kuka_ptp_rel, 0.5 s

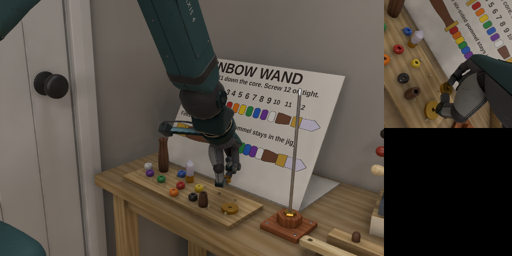R joints 14 44 104 -6 -10, 639 -134 60, -1 -11 -99, 99 -10 0, 9, tips 17 29 106, 18 63 107, 6 43 65. Torso joints 632. Camera -128 -325 434, 90 32 -31, 33 -94 0

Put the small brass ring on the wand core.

PTP_REL {A1 4.17, A2 -12.74, A3 -0.63, A4 13.73, A5 -0.32}
GRIP(6.3)
